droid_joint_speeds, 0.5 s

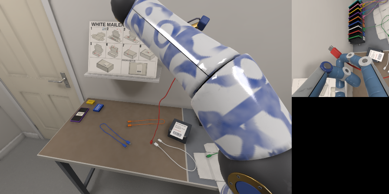R joints -29 6 16 65 118 -98 73, 484 99 583, 62 -59 -52, -37 37 -86, 13, tips 0 28 102, 5 4 143, -7 3 144. Torso joints 532. Base. Camera 26 166 721, 79 13 -60, 17 -99 0

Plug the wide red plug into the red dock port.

[0.80, -0.31, 0.03, 0.17, 0.26, 0.39, -0.55, 0.94, 0.000, 0.000, 0.000, 0.000, 0.000, 0.000, 0.000, 0.000, 0.000, -0.001, 0.000, 0.000, 0.000]
